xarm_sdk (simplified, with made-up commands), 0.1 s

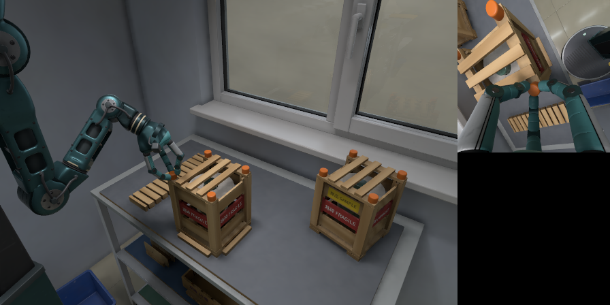R 312 -190 257, 7 -32 -94, -24 91 -33, 18, tips 0 -16 151, 15 9 152, -15 9 152. Base. Camera -281 -651 775, 77 36 -53, 40 -92 -4
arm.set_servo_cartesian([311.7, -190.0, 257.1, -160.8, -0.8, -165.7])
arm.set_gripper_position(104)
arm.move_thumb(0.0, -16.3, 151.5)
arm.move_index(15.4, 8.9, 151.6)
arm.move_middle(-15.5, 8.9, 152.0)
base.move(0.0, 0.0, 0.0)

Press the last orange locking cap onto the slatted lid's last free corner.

arm.set_servo_cartesian([311.8, -190.1, 250.1, -160.8, -0.8, -165.7])
arm.set_gripper_position(18)
arm.move_thumb(0.0, -8.3, 147.7)
arm.move_index(6.3, 0.8, 145.9)
arm.move_middle(-5.5, 0.0, 146.0)
